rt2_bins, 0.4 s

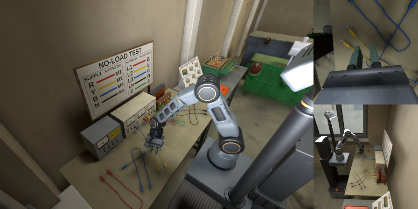R 393 197 98, -12 34 -93, 94 33 0, 22. Base. Camera 67 616 872, 47 -63 -62, -79 -61 2

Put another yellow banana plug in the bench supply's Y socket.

0 95 144 115 128 128 208 196 128 128 128
